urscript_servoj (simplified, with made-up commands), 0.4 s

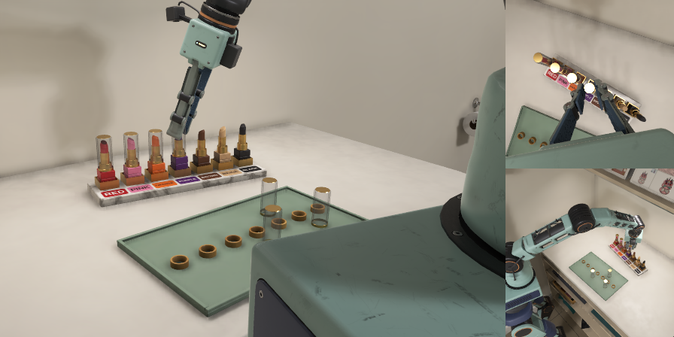R joints 20 56 23 70 -2 45 -58, 708 -2 109, 22 27 -94, 78 -63 0, 24. Torso joints 404. Camera -92 263 328, 84 -43 -34, -44 -90 4
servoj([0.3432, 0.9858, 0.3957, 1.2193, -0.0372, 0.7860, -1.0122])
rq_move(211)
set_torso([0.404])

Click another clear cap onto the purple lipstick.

servoj([0.3427, 0.9970, 0.3945, 1.2172, -0.0385, 0.7783, -1.0146])
rq_move(184)
